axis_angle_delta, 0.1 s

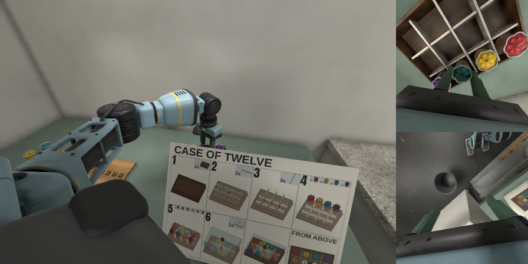R 330 -303 189, 0 1 -100, 0 100 1, 110. L 596 400 57, 0 0 -100, 7 100 0, 40. Base. Head 42 35. Camera 157 59 525, 61 55 -57, 67 -74 0

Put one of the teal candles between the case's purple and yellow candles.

right position: 0.0 0.0 0.0
left position: 0.0 0.0 0.0; gripper: 5.5
base: 0.0 0.0 0.0
